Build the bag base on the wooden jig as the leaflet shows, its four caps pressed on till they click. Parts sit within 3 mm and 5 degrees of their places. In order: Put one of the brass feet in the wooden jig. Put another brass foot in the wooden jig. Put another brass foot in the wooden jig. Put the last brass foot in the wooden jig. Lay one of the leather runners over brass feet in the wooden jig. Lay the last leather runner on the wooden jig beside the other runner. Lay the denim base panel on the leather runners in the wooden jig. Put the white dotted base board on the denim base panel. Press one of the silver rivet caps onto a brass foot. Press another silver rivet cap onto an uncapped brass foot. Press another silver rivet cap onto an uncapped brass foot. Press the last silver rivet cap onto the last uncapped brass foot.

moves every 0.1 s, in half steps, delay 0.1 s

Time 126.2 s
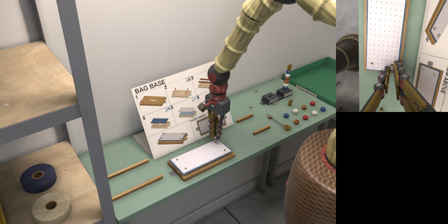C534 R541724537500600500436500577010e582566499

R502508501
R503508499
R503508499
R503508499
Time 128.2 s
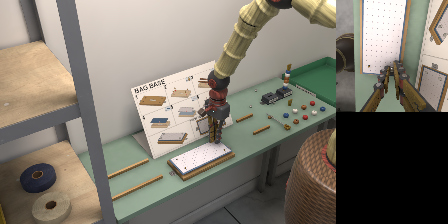C534 R541729537500600501436499577010e580570501

hold
hold
R503508499
R503498499500500500511
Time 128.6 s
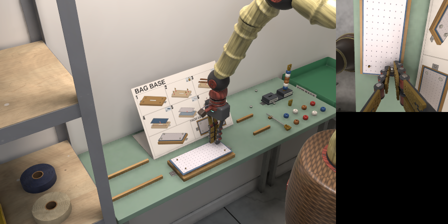C534 R541729537500600500436500577010e580570501

R503496499
hold
R503496499
hold
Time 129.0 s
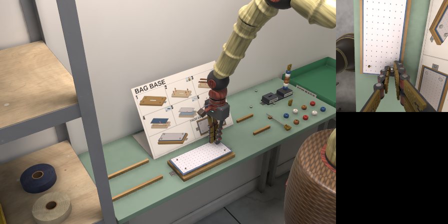C534 R541729537500600500436500577016e580569501

hold
R502492501
R505476504
R513458511
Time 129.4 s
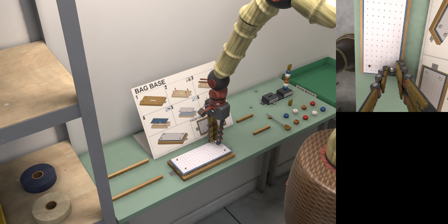C534 R541728537500600500436500577021e580569501

R535460533
R558476555
R570488570
R573490573
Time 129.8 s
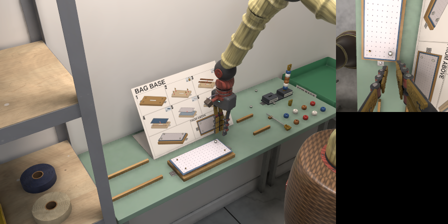C534 R551722547500600500436500577021e589565504

R572490575
R570492574
R568494575
R565496576
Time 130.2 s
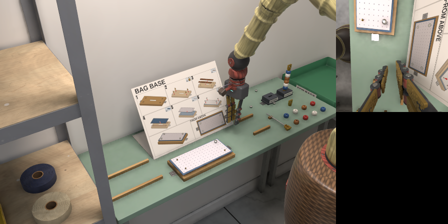C534 R566720564500600500436500577021e597565512

R561500581
R558502584501500498503
R553504585
R549506585
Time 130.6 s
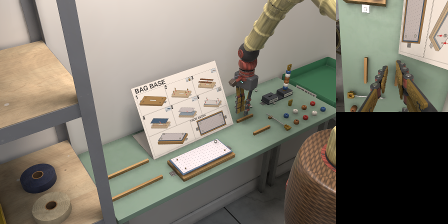C534 R577721579500600499436501577021e603568520

R546508586
R545510588
R544512587
R539512582
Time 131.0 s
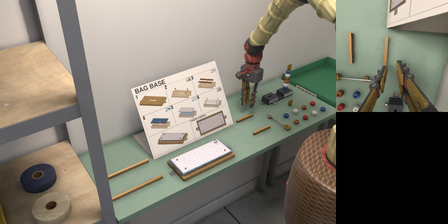C534 R588724601500600499436501577024e609578533

R530518561
R518522537
R508516514
R502502501
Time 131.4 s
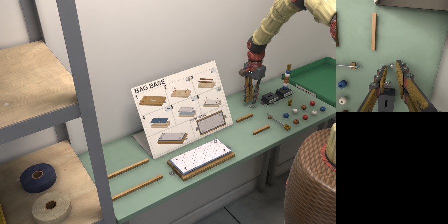C534 R592729611501600499436501577024e611585539

R501496496502500501500
hold
hold
hold
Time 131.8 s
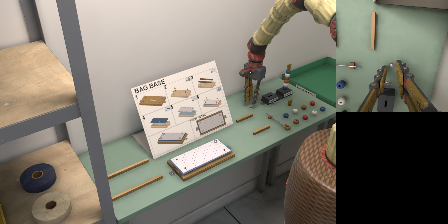C534 R592729611500600500436500577024e611585539

R499496497
hold
hold
hold
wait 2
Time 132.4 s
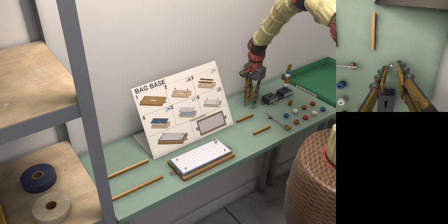C534 R592729611500600500436500577024e611585539

R501494496
hold
hold
hold
R501512496500500500497
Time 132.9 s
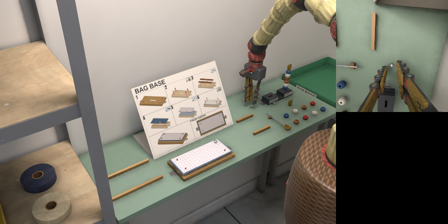C534 R592729611500600500436500577024e611585539

R503528499
R503536497
R503530499502500501500
R501516496
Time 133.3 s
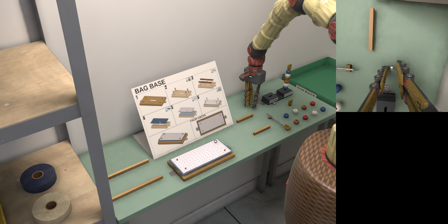C534 R593736611500600500436500577023e611589541

R501502496
hold
R501498498500500500479
R501498498
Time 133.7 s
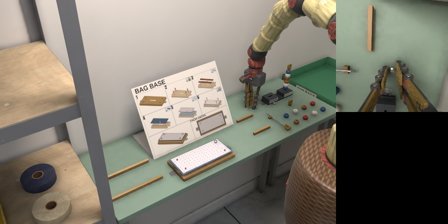C534 R593736611500600500436500577018e611590541

hold
hold
hold
hold
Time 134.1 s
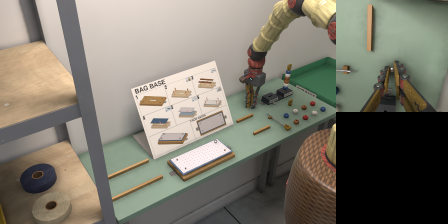C534 R593737611500600500436500577010e611590541

hold
hold
R500470496
R497444490
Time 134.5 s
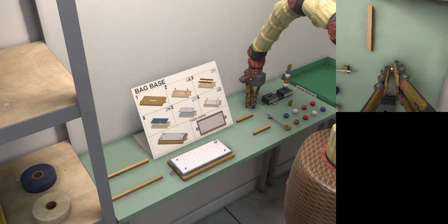C534 R593735610500600500436500577010e611589541

R483434466
R469444435
R456460413
R451470404
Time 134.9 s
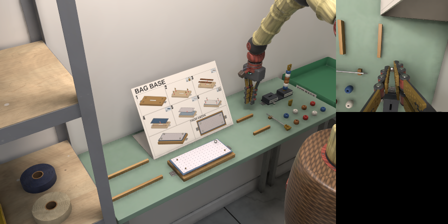C534 R587724599500600501436499577010e609577531

R451478400
R453478400
R453480400
R451482400
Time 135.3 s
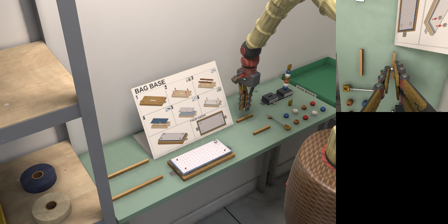C534 R578720581500600501436499577010e605570522

R451486400
R451492400
R451496400
R451498400
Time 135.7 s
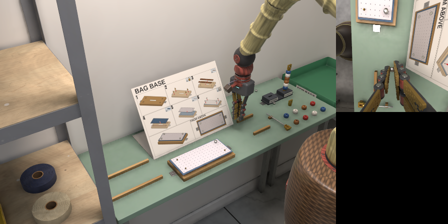C534 R566718558500600501436500577010e598562508

R451502400
R451504400
R451506400
R453506405
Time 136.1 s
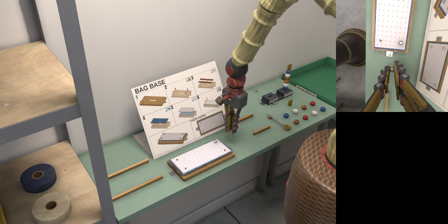C534 R555720537500600501436500577010e591560498

R462506421
R471506442
R484504468
hold
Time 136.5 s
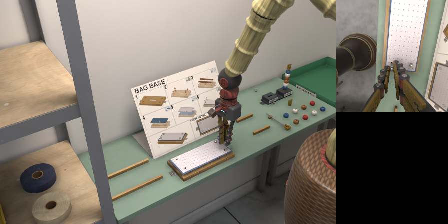C534 R548721523500600501436500577010e587560492

hold
R504496501500500500500
hold
hold
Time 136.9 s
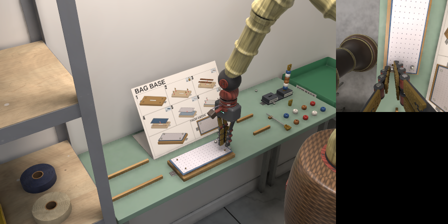C534 R549721524500600500436500577010e587560492

hold
R502498501
R501498503
R503500503
hold
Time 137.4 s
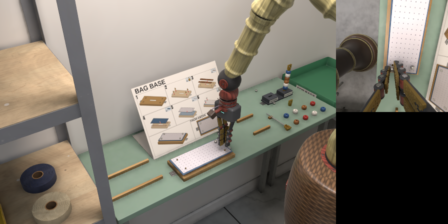C534 R548721524500600500436500577010e586560492

hold
hold
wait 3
R502500501
R502504501
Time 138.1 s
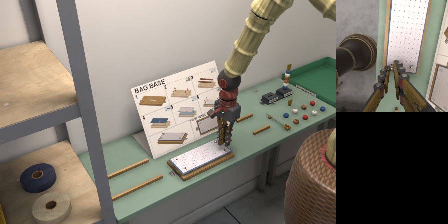C534 R549722524500600500436500577010e586560492

R502508501
R503508499
R503508499
R503508499
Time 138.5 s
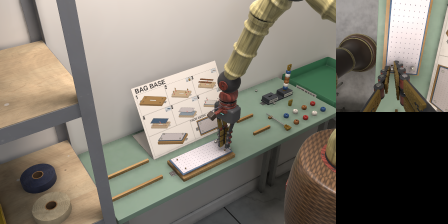C534 R549724524500600500436500577010e586561493

R502510501
R502510501
R502508501
R502508501
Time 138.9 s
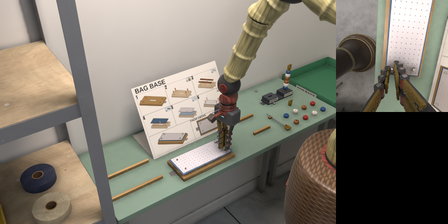C534 R549727524500600500436500577010e584564494

R503508499
R503508499
hold
hold
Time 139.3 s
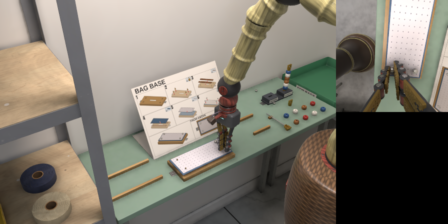C534 R549729524500600500436500577010e583565495

hold
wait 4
R503500499
R503506499
R503512497
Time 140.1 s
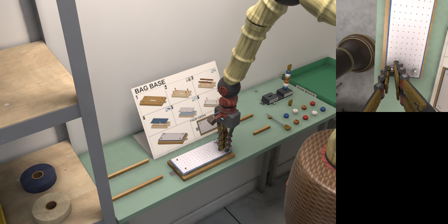C534 R549729524500600500436500577010e583565495

R503520497
R503520497
hold
hold
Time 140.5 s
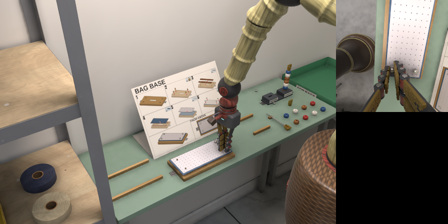C534 R549729524500600501436499577010e582566495

R503508499
R501498498498500499511
R501496498
hold
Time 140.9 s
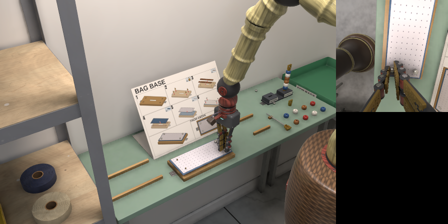C534 R549729524501600500437501577010e582566495

R503496497501500503500
hold
hold
R502496501
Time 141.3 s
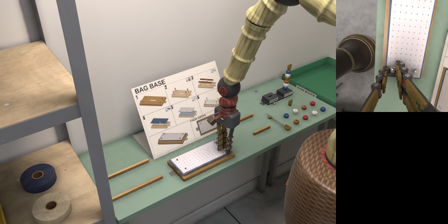C534 R549729524500600500436500577021e583565495

hold
R502492501
R506474507
R512456520
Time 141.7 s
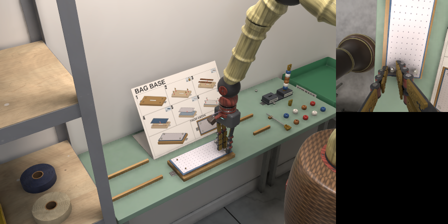C534 R549728524500600500436500577021e583565495

R526460551
R539478582
R548490598498502499500
R548490604500502500500
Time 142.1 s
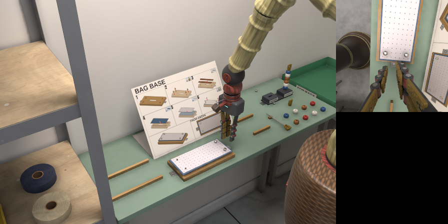C534 R556722539500600499437500578021e591562501

R549490602
R552490599503502499500
R550490598
R550492598
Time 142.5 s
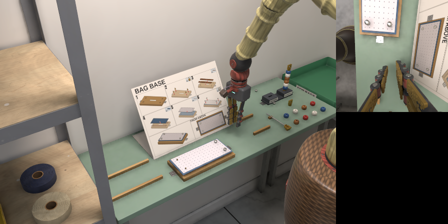C534 R566720561500600500438500578021e598564511

R549494600501502498500
R547496600
R547498600
R548498598502502501500
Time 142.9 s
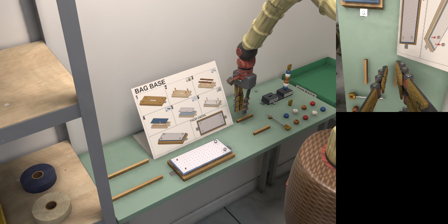C534 R576720583500600499439501579021e603569522

R548500598
R548502598
R548504598503502499500
R548504598503502499503
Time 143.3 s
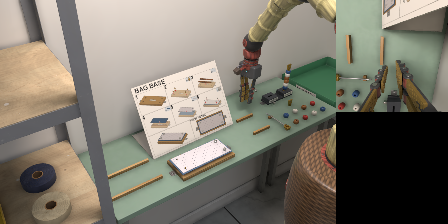C534 R585720601499600499440501580021e608575531

R546508597
R546508597
R546508597503502499500
R549508596
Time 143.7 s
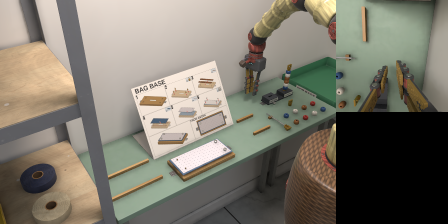C534 R596723626500600499441501580024e614589544

R547510595
R545510590502502501500
R536518569
R523524545
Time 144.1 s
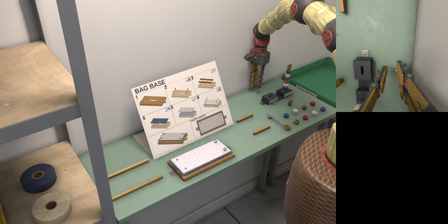C534 R606726645500600498442501581024e619605554

R510516519
hold
hold
hold
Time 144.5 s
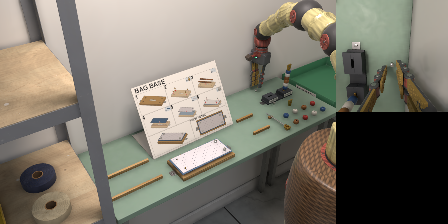C534 R607729647500600499442500581024e620609556

hold
hold
hold
R500496496
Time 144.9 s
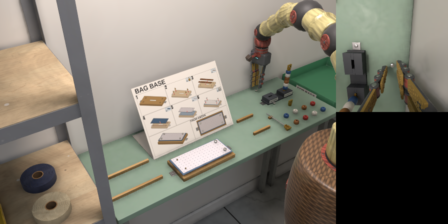C534 R607729648500600499442500581024e620609556

hold
hold
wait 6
R500494496
hold
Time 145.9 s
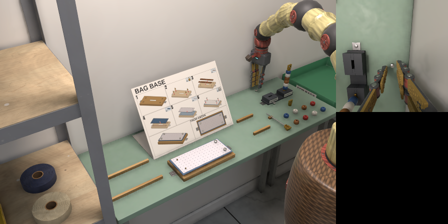C534 R607729647500600499442500581024e620609556

hold
hold
R501510496502500501497
R503526497
R501534496
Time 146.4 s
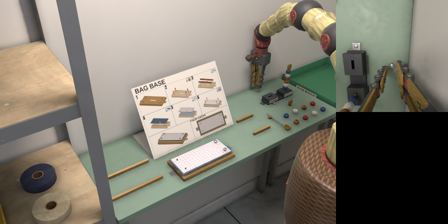C534 R607731647500600500442500581024e620610556

R501528498
R501514498
hold
hold
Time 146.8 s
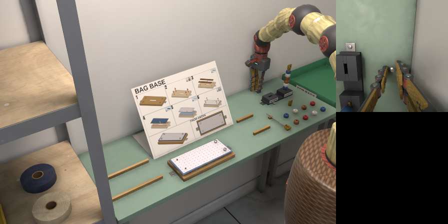C534 R607736647500600500442500581021e620614557

R501496496501500498479
hold
hold
hold
